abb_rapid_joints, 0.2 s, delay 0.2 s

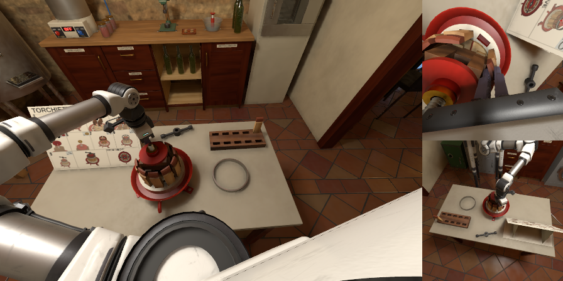R joints -65 108 98 111 76 76 -154, 696 81 190, 0 -1 -100, 93 36 0, 8. Torso joints 688. Base. Camera 242 -25 694, 60 -21 -77, -33 -95 0
MoveAbsJ [-65.3,107.5,98.3,111.5,76.2,75.8,-154.2], vmax, fine, tool0;
g_MoveTo 8.5;
Set_torso [687.6];
Set_base [0.0,0.0,0.0];

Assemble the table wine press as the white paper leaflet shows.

MoveAbsJ [-65.3,107.2,98.5,111.4,76.2,75.5,-154.0], vmax, fine, tool0;
g_MoveTo 23.5;
